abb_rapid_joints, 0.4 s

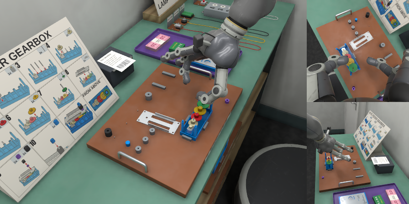R joints -7 7 40 130 15 16 43, 395 399 130, 24 47 -85, 93 -35 7, 48, tips 0 -37 158, 30 125 157, 0 34 160, -30 125 157. Torso joints 674. Camera 82 857 624, 51 -50 -70, -73 -68 -5
MoveAbsJ [-7.2,7.5,39.5,130.4,15.4,16.0,43.2], vmax, fine, tool0;
g_MoveTo 47.7;
Set_thumb [0.0,-36.8,158.2];
Set_index [30.3,124.7,156.7];
Set_middle [0.0,34.2,160.3];
Set_ring [-30.3,124.8,156.7];
Set_torso [674.2];

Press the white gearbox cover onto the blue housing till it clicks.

MoveAbsJ [-24.3,11.2,26.6,123.9,-15.8,23.0,80.9], vmax, fine, tool0;
g_MoveTo 48.2;
Set_thumb [0.0,-37.3,158.5];
Set_index [30.3,124.7,156.6];
Set_middle [0.0,34.3,160.2];
Set_ring [-30.3,124.4,157.4];
